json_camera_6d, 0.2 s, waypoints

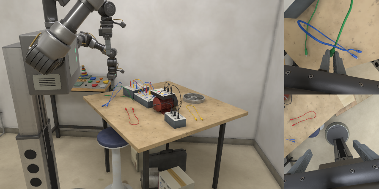R -180 -237 1217, 0 94 34, 10 33 -94, 110. L -246 -66 1901, -3 92 39, -13 39 -91, 11. Base. Camera 709, 0 -94 -34
{"right": {"position": [-0.180, -0.237, 1.217], "rotation": [0.995, -0.036, 0.096, 0.103, 0.334, -0.937], "gripper": 0.110}, "left": {"position": [-0.246, -0.066, 1.901], "rotation": [0.991, 0.078, -0.108, -0.130, 0.387, -0.913], "gripper": 0.011}, "base": [0.000, 0.000, 0.000]}

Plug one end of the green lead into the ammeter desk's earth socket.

{"right": {"position": [-0.180, -0.237, 1.217], "rotation": [0.995, -0.036, 0.096, 0.103, 0.334, -0.937], "gripper": 0.110}, "left": {"position": [-0.196, -0.073, 1.873], "rotation": [0.983, -0.091, -0.158, -0.112, 0.383, -0.917], "gripper": 0.000}, "base": [0.000, 0.000, 0.000]}
